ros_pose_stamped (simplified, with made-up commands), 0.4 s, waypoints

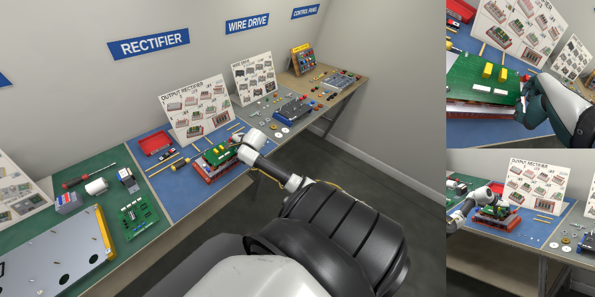R 424 -445 85, 8 -3 -100, 93 -36 8, 6, tips 17 32 107, 18 63 108, 6 43 74, -10 40 66, -21 39 59. Base. Head -39 48. Camera 51 -56 698, 52 -42 -75, -63 -77 0
pose: {position: {x: 0.4241, y: -0.4452, z: 0.0849}, orientation: {x: 0.825, y: 0.564, z: 0.026, w: 0.034}}
gripper: {position: 0.0064}
thumb: {thumb_x: 0.0172, thumb_y: 0.0315, thumb_z: 0.1066}
index: {index_x: 0.0179, index_y: 0.0626, index_z: 0.1075}
middle: {middle_x: 0.0058, middle_y: 0.0433, middle_z: 0.0743}
ring: {ring_x: -0.0102, ring_y: 0.0398, ring_z: 0.0664}
little: {little_x: -0.0214, little_y: 0.0394, little_z: 0.0592}
base: {forward: 0.0000, left: 0.0000, turn_left: 0.000}
head: {pan: -0.685, tilt: 0.838}

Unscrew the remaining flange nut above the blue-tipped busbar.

pose: {position: {x: 0.4213, y: -0.4455, z: 0.0809}, orientation: {x: 0.989, y: 0.141, z: 0.004, w: 0.040}}
gripper: {position: 0.0070}
thumb: {thumb_x: 0.0179, thumb_y: 0.0314, thumb_z: 0.1058}
index: {index_x: 0.0177, index_y: 0.0624, index_z: 0.1083}
middle: {middle_x: 0.0067, middle_y: 0.0435, middle_z: 0.0737}
ring: {ring_x: -0.0103, ring_y: 0.0397, ring_z: 0.0664}
little: {little_x: -0.0210, little_y: 0.0399, little_z: 0.0590}
base: {forward: -0.0001, left: 0.0000, turn_left: -0.001}
